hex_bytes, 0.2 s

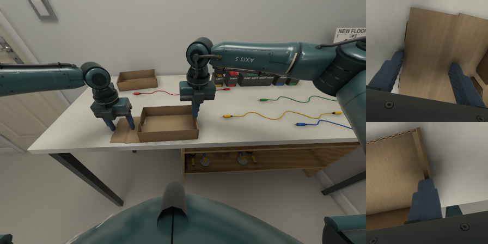R 44 309 368, 0 100 1, 100 0 6, 0. L -236 362 348, 3 100 1, 100 -3 7, 65. Base. Camera 1225, 0 69 72, 100 0 0

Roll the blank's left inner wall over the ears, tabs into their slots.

800800800800800800FF680281D7C27FC8007F9699800803803
